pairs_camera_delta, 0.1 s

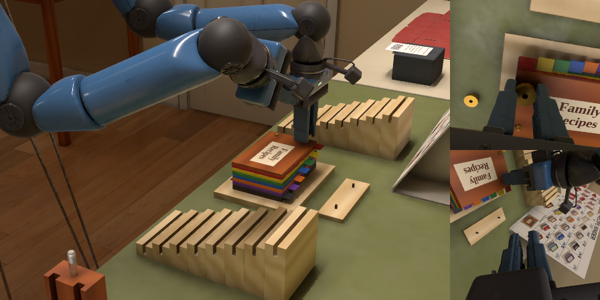R 104 -94 1115, 46 22 86, 31 -95 7, 10. L 158 -35 1346, 1 90 44, -52 38 -77, 23. Base. Camera 1476, -1 -90 -44

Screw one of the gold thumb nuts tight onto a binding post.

R: position x=+0 y=+0 z=+0 | L: position x=-1 y=+2 z=+1 rotation rx=+0.2 ry=+16.4 rz=+8.0 grip=-8 | base forward=+0 left=+0 turn_left=+0.0
